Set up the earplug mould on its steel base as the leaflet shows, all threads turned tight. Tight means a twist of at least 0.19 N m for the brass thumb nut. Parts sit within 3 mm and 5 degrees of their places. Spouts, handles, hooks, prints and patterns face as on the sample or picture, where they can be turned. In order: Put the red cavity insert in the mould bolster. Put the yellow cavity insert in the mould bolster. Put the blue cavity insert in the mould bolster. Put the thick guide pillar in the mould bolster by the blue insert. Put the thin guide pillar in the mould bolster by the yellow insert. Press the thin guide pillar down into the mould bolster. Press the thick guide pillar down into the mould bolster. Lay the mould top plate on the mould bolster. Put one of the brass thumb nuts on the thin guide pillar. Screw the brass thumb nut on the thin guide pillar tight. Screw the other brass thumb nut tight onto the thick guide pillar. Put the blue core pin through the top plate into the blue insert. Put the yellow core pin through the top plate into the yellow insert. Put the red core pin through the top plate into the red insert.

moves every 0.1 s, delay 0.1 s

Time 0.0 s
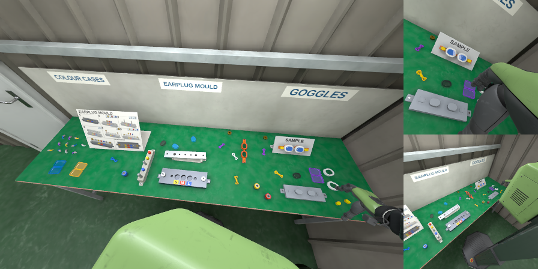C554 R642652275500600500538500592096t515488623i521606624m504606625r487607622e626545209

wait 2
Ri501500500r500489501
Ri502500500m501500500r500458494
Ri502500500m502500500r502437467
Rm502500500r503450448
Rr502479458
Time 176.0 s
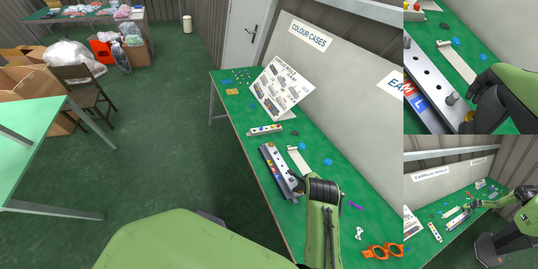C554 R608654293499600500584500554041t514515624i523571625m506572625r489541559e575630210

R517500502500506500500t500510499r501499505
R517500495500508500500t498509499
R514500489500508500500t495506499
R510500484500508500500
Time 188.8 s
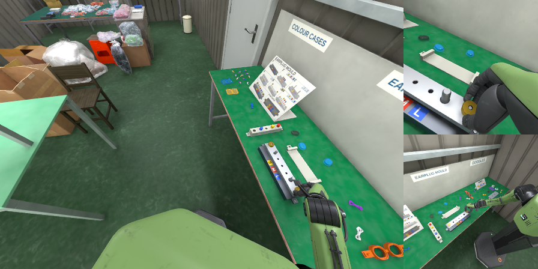C554 R606655287495596527595496532021t512529624i524563625m506566625r490543555e577624193

Rt499499500i500502500m500501500
Rt500498500i500503500m500502500
Rt500497500i500503500m500503500
Rt501493500i500506500m500506500r500499503
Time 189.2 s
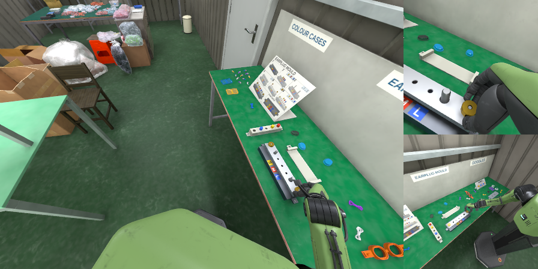C554 R606655287494596527595496532026t511527624i525567625m506569626r490543555e577624193

Rt502494500i499505499m500506499r500498506
Rt503497500i499504500m500506499r500498508
Rm500501500r500498506
Rt502500500m500498500r500499504
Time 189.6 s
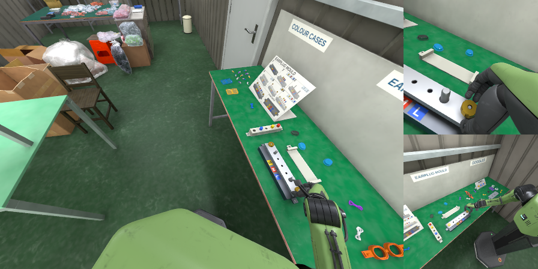C554 R606655287494596527595497532038t513521624i524572625m506576625r490541562e577624193

Rr500500503
Rm500498500
hold
hold
R500499500497498499500
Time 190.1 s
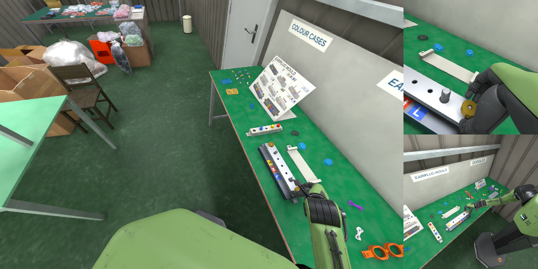C554 R606655287494596527595496532037t515521624i524573625m506573625r490540566e577624193

R500498501493495497500
R500497502488489495500
R499498503484483492500
R498499503483478490500
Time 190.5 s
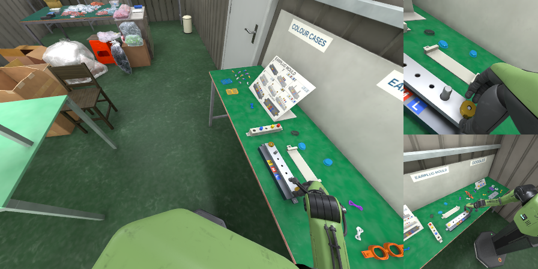C554 R606654287498599514590496543037t515521624i524573625m506573625r490540566e576626196

R498500503484475489500t500503500i500496500m500496500
R498501502486474489500i500495500m500495500
R497501502489476489500t500503500i500495500m500495500
R498502501492482492500t500503500i500495500m500495500
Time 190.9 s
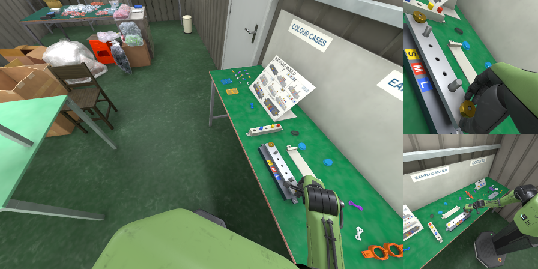C554 R606655287515599492565496576030t515524624i524568625m506568625r490540566e574628202

R499502501496489495500i500495500m500495500
R499501500498494497500t500503501i500494500m500501500
Rt500499501i500499500m500499500
R499501500500500500500t501511498i499494498m500494498r500500499
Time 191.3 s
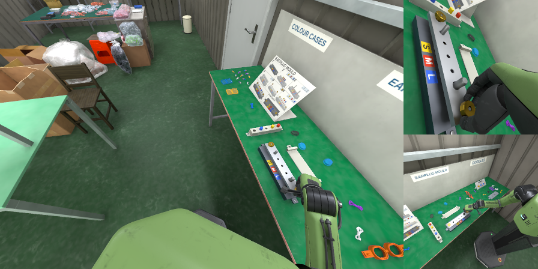C554 R606655287521597490555496583026t515525625i524565626m506567625r490540566e573629201

Rt502523492i498487495m499487495r500500497
Rt503532487i497483494m499484493
Rr500500497
Rt502524492i498485496m500487495r500500497
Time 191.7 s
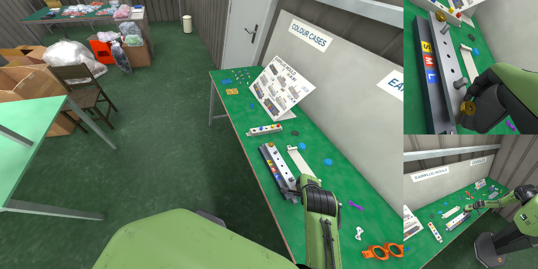C554 R606655287521597490556496583021t515528624i524564625m505564625r490540563e573629201

R500500500501503501500t502521493i498486496m500488496
R500500500502506503500r500501497
R501500499504511505500t502525491i497485495m500486495r500501497
R501500499506516508500t504528489i497484494m500485493
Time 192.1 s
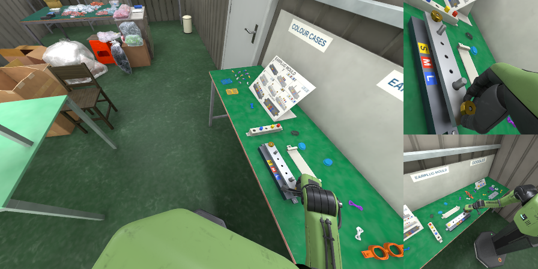C554 R606655288517598492561496579021t514528624i524563626m505564625r490541560e573629201

R502500498509520509500t505531487i497482493m500483492r500501497
R502500497510521509500
R502500496512521509500t509532488i497484494r500501498
R502500496513521509500t511531488r500501499
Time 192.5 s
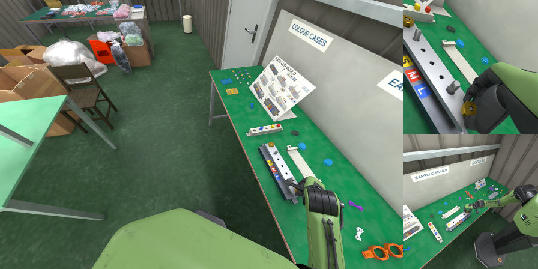C554 R606655287503600502581496558020t508528623i524562625m507565625r490542556e575628201

R501501495514519508500
R501501494514516507500t516531488m498481492
R501501494511511505500
R501501495507507503500t520530488
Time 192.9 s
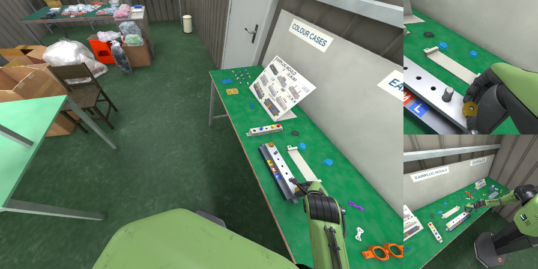C554 R606655287495597524593496536019t504530622i524561625m506566625r490543556e576625194

R501501496503504502500
Rt522530488i497484493m500479491
hold
hold
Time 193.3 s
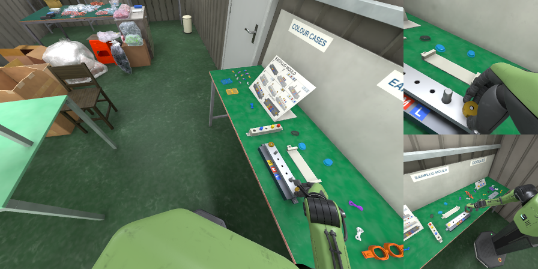C554 R606655287495596527594496534019t505530622i525562625m506567625r490543556e576625193

R500500500500500500500t523530488i496483493m498478491
hold
hold
hold
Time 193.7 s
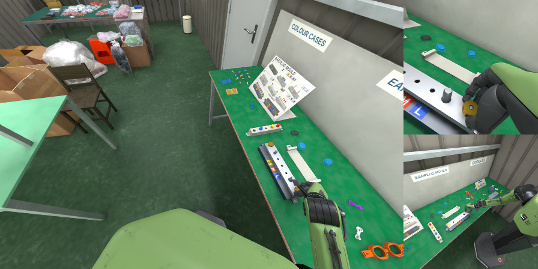C554 R605655288495596527594496535019t507530623i526562626m503566625r490543556e576625193

Rt522530487i494481492m502480492
Rt519530488i495481492m502481492
Rt511514497i497491497m501491497
R500499500t500499500i501499500m499500500
Rt500498500i500501500m499501500
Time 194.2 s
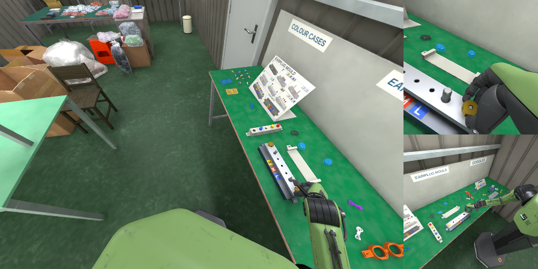C554 R606655288495596526594496534019t507530623i526562626m505566625r490543556e576625193

Rt501497500i500502500m499502500
Rt502496500i500504499m499502500
Rt504493501i500510499m500507500r500499503
Rt506494501i498510499m502508500r500499505
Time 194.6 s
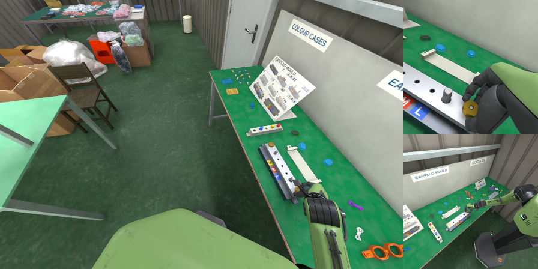C554 R606655287495596527594496534027t507526623i526566625m503570625r490543556e576625193

Rt506496501i498505500m503505500r500499505
Rm502499500r500499505
Rt502500501m501496500r500499505
Ri499499500r500499504
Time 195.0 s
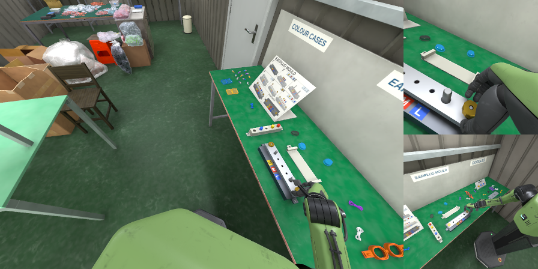C554 R606655287495596527594496533039t513521624i525573625m505576625r490542561e576625193

Rt501500500
Rt501500500
hold
Rr500500501
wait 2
R502500500500502500500
hold
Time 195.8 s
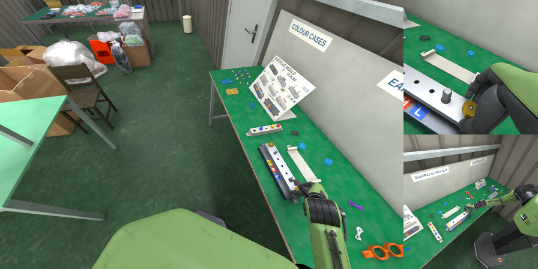C554 R606655287495596527594496533037t515521624i524573625m506572625r490541566e576625193

hold
hold
R500499499497498499500
R500498498493496497500
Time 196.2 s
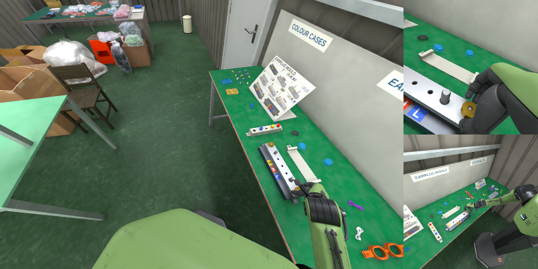C554 R606655287495596527595496532037t515521624i524573625m506572625r490541566e577625193

R500498500488490495500
R499498502484483493500
R498499504483478490500
R498500503484474489500t500504500i500496500m501496500
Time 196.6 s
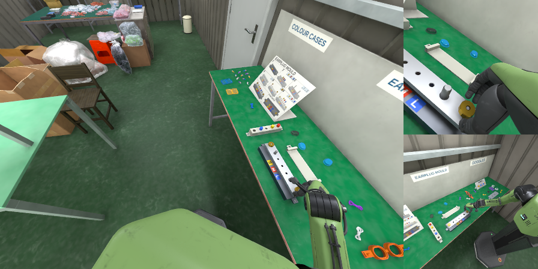C554 R607654287499599511589496546037t515521624i524573625m506572625r490541566e576626198

R498501502486474489500t500505500m501495500
R498501502489476490500i500496500m500495500
R498502501493482492500t500504500i500496500m500495500
R498502500496488495500t500504500i500496500m500495500
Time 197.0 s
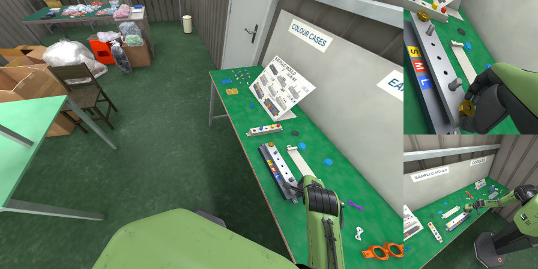C554 R606655287515599492565496576028t515525624i524569625m507568625r490541566e574628202

Rt500499500i500496500m500495500
R500501500499498499500t500506498m500497498r500500499
Rt502520494i499491497m499491496r500500497
Rt503533487i498485495m499485493
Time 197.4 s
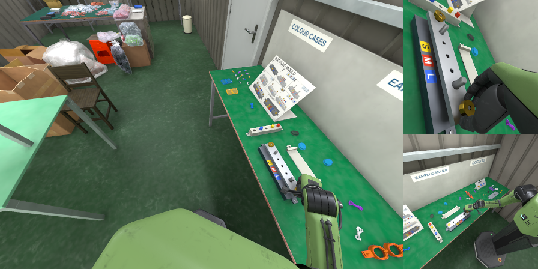C554 R606655287521597491556496583025t515526624i524566626m506565626r490541566e573628201

Rt503535486i498484494m499484493r500500497
Ri497482494m500484493r500500497
Rt502527490i498486495m500487494
Rt502524492i498488497m500489496r500500497
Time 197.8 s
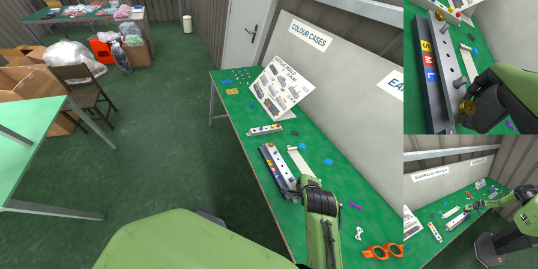C554 R606655287521597490556496583021t515529624i524565625m506564625r490541562e573628201

R500500500501502501500t503528490i498486496m499487495
R500500500502504502500t503531488i497484495m499486494r500501497
R501500500503508504500t504533487i497483494m500484493r500501497
R502500500505514507500t504533486
